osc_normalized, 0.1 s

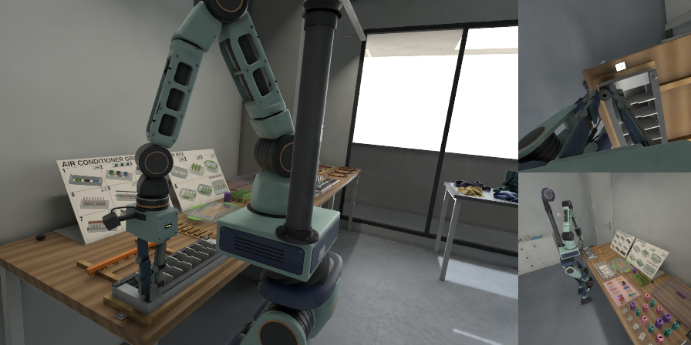R 198 260 837, 0 1 -100, 100 -5 0, 23. Base. Camera -252 676 1211, 44 -88 -17, -89 -46 8

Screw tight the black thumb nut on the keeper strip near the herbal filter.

[0.000, 0.000, 0.000, -0.006, 0.000, -0.018, 0.49, 0.000, 0.000, 0.000]
